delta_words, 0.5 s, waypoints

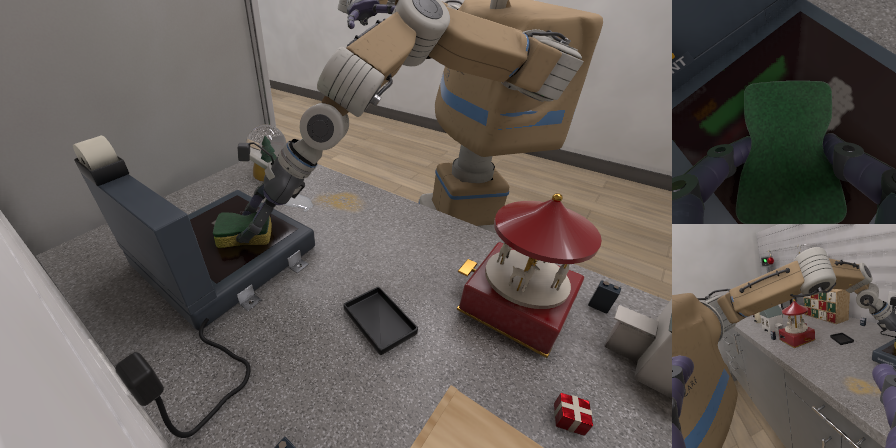R 103 144 1079, 28 9 -96, -96 14 -26, 126, tips 0 -74 146, 0 74 147. L -179 387 514, -66 75 -6, -9 0 100, 42, tips 0 33 147, 0 -26 148. Camera 455, -2 60 80, 100 4 0

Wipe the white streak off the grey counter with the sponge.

R right 0 L left 44 down 2 away 38 tipaway 0 close 15t500495499i500508499
